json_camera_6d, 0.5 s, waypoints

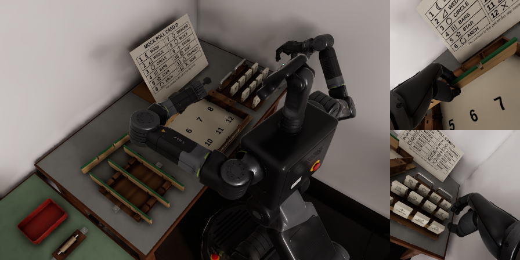R 431 -339 1570, -20 50 84, -77 -61 18, 30, tips 15 24 124, 24 70 125, 6 69 125, -10 40 66, -22 39 60. L -72 -88 1441, -2 62 78, 80 48 -36, 1, tips 15 -38 124, 23 -55 125, 6 -54 125, -10 -42 56, -22 -41 51. Base. Camera 1150, 1 -64 -77
{"right": {"position": [0.431, -0.339, 1.570], "rotation": [-0.605, 0.611, -0.510, -0.771, -0.611, 0.181], "gripper": 0.030, "thumb": [0.015, 0.024, 0.124], "index": [0.024, 0.070, 0.125], "middle": [0.006, 0.069, 0.125], "ring": [-0.010, 0.040, 0.066], "little": [-0.022, 0.039, 0.060]}, "left": {"position": [-0.072, -0.088, 1.441], "rotation": [0.602, -0.616, 0.508, 0.798, 0.484, -0.359], "gripper": 0.001, "thumb": [0.015, -0.038, 0.124], "index": [0.023, -0.055, 0.125], "middle": [0.006, -0.054, 0.125], "ring": [-0.010, -0.042, 0.056], "little": [-0.022, -0.041, 0.051]}, "base": [0.000, 0.000, 0.000]}

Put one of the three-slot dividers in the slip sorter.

{"right": {"position": [0.431, -0.339, 1.570], "rotation": [-0.605, 0.611, -0.510, -0.771, -0.611, 0.181], "gripper": 0.030, "thumb": [0.015, 0.024, 0.124], "index": [0.024, 0.070, 0.125], "middle": [0.006, 0.069, 0.125], "ring": [-0.010, 0.040, 0.065], "little": [-0.021, 0.039, 0.060]}, "left": {"position": [-0.032, -0.085, 1.454], "rotation": [0.601, -0.615, 0.510, 0.799, 0.483, -0.358], "gripper": 0.000, "thumb": [0.016, -0.051, 0.120], "index": [0.022, -0.048, 0.123], "middle": [0.005, -0.049, 0.123], "ring": [-0.010, -0.042, 0.057], "little": [-0.021, -0.040, 0.052]}, "base": [0.000, 0.000, 0.000]}
